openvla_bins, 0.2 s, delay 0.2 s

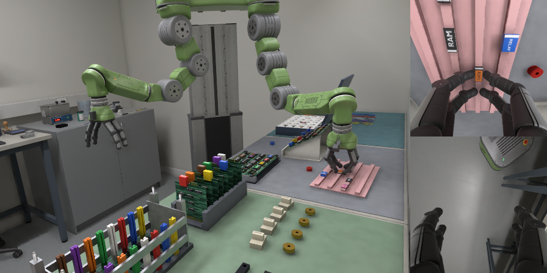R -381 28 1103, 6 96 26, 92 4 -39, 126, tips 18 -74 147, 18 74 147, -18 74 147, -18 -74 147. L 488 113 1022, 19 89 41, -78 -11 61, 12, tips 18 14 146, 18 -14 146, -18 -9 145, -18 10 144. Base. Camera 425, -6 -96 -26

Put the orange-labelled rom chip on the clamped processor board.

128 128 128 128 128 128 255 128 128 128 128 128 128 128 128 128 128 128 128 117 111 123 129 147 138 0 128 129 128 128 128 128 128 128 128 128 129 128 128 128 128
